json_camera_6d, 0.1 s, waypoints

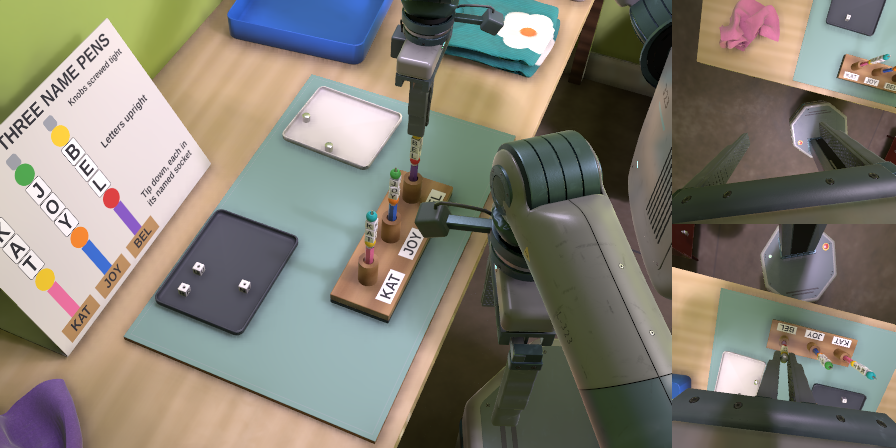R 122 -150 1297, 1 64 77, -33 73 -60, 14. L 166 131 887, 0 64 77, 3 -77 64, 128. Base. Camera 1098, 0 -64 -77
{"right": {"position": [0.122, -0.150, 1.297], "rotation": [0.945, 0.248, -0.214, -0.327, 0.727, -0.603], "gripper": 0.014}, "left": {"position": [0.166, 0.131, 0.887], "rotation": [-0.999, -0.023, 0.024, 0.033, -0.769, 0.638], "gripper": 0.128}, "base": [0.000, 0.000, 0.000]}

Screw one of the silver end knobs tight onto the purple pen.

{"right": {"position": [0.122, -0.150, 1.298], "rotation": [0.315, 0.727, -0.611, -0.949, 0.243, -0.199], "gripper": 0.010}, "left": {"position": [0.165, 0.130, 0.888], "rotation": [-0.999, -0.024, 0.023, 0.033, -0.769, 0.638], "gripper": 0.128}, "base": [0.000, 0.000, 0.000]}
